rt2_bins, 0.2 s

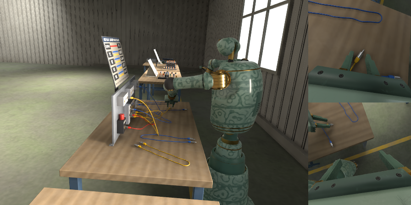R 387 -324 1068, 38 15 -91, 38 -93 1, 110. L 556 -61 889, 34 -49 -80, -82 -57 1, 35. Base. Camera -351 1580 1429, 53 -81 -27, -83 -56 4

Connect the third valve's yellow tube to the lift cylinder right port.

0 128 128 128 128 128 128 0 128 128 119 128 128 128 173 128 128 128
